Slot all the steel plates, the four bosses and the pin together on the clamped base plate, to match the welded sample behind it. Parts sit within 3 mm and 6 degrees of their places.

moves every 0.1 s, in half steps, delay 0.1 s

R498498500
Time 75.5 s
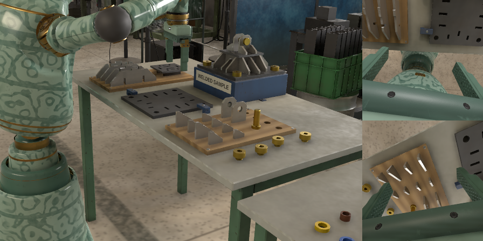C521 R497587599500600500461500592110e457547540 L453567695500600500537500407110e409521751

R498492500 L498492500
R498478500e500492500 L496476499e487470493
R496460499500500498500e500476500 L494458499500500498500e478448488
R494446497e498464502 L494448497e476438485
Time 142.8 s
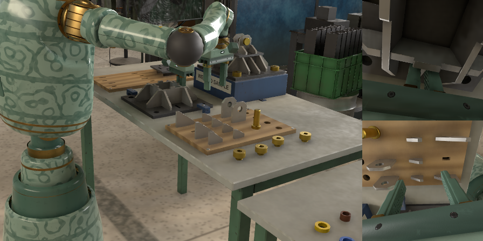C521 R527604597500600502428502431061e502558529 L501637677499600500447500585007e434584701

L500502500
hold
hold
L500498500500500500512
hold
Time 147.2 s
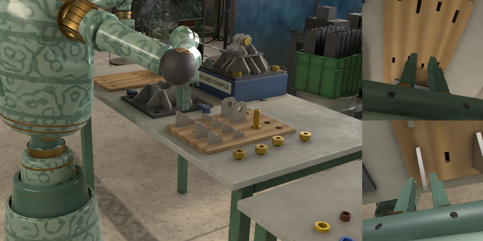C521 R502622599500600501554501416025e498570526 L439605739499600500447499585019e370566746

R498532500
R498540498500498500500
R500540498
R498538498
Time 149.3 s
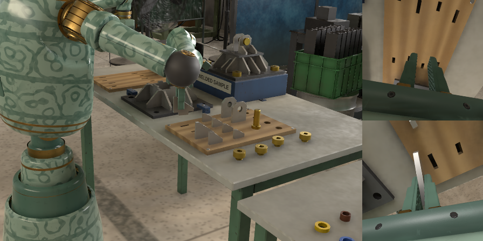C521 R499623609501600501518501402007e503573536 L439605739499600500447499585019e370566746

R484472552500572498500
R484476550502572498500e522488555
R485476548502574500500e518486554
R485476544500574500500 Le500508498
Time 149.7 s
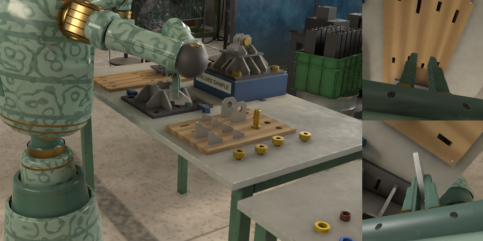C521 R496618620501600501465501406007e508570548 L439605739499600500447499585019e370566746

R486476542500574500500
R486478542502574500500
R486480540502572498500
R486480540500572498500
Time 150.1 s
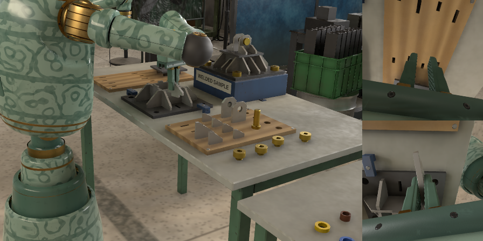C521 R493614628501600500423501437007e511564558 L439605739499600500447499585019e370567746

R486478538500574500500
R486478538502574500500
R488480538502572500500
R486480538500572500500e502472543
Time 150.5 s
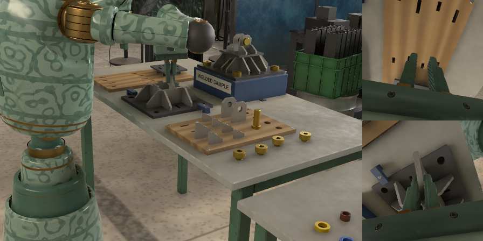C521 R490610637500600499401500485007e512556568 L439605739499600500447499585019e370567746

R487480536500572500500
R487478536500574498500
R489478537502574498500
R488480538502572500500
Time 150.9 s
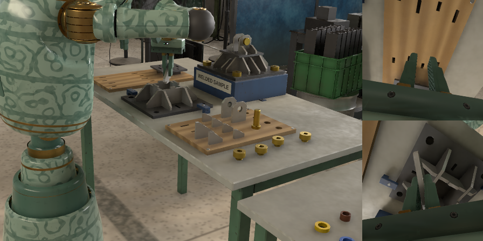C521 R488606645500600499407500538007e512549576 L439605739499600500447499585019e370567746

R486480538502572500500
R486480538502574500500e490468539
R486478538502574498500e488468538
R486478538502572500500
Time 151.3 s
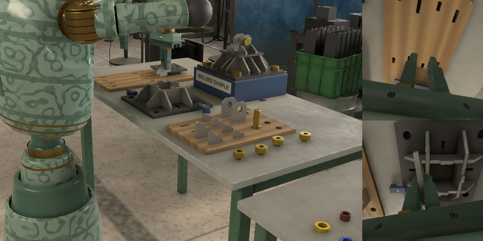C521 R485602653499600500439500579007e510542585 L439605739499600500447499585019e370567746

R488478538500572500500
R486480540500572500500
R485480544502572498500
R485480544502572498500
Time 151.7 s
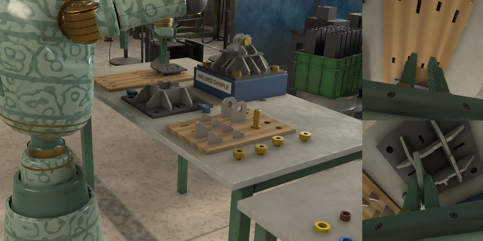C521 R483598662499600500488500599007e506533593 L439605739499600500447499585019e370567746

R485482546502574498500
R482484550502572500500
R482488551502572498500e468478549
R481496555502572498500e461478556
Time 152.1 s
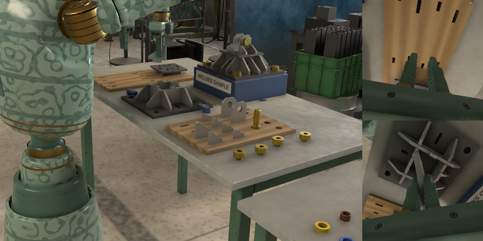C521 R479595672499600501540500592007e499527603 L439605739499600500447499585019e370567746

R479508557502570500500e435444561
R482524551502566500500e411426568
R487540544502560498500e403440569
R494564531502542498500e431486560
